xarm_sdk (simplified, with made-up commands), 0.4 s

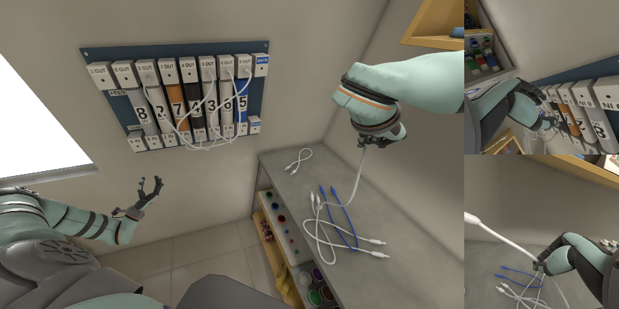R 476 -168 1271, 47 4 -88, 8 -100 0, 0, tips 10 34 104, 15 39 104, 6 38 53. L 348 481 1018, 61 16 78, -76 41 51, 37, tips 13 -15 105, 18 -64 105, 3 -64 106. Base. Head 20 40. Camera 86 31 1503, 70 26 -66, 34 -94 -1
right.set_servo_cartesian([475.7, -168.1, 1270.5, 179.9, -28.3, 4.4])
right.set_gripper_position(0)
right.move_thumb(10.2, 34.3, 104.1)
right.move_index(14.9, 38.8, 104.1)
right.move_middle(5.5, 38.2, 52.5)
left.set_servo_cartesian([347.6, 480.9, 1018.0, 33.3, 21.5, 75.2])
left.set_gripper_position(385)
left.move_thumb(12.8, -14.8, 104.8)
left.move_index(17.9, -63.9, 105.4)
left.move_middle(3.3, -63.9, 105.8)
base.move(0.0, 0.0, 0.0)
head.move(19.9, 40.1)

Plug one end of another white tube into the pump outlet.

right.set_servo_cartesian([469.2, -176.6, 1285.8, 179.8, -28.1, 5.4])
right.move_thumb(16.0, 61.6, 91.4)
right.move_index(20.3, 14.2, 88.9)
right.move_middle(5.5, 38.2, 52.4)
left.set_servo_cartesian([347.6, 480.7, 1018.0, 33.3, 21.5, 75.2])
left.set_gripper_position(390)
left.move_thumb(12.7, -14.9, 104.8)
left.move_index(18.0, -64.7, 104.9)
left.move_middle(3.2, -64.0, 105.7)
base.move(0.0, 0.1, 0.0)
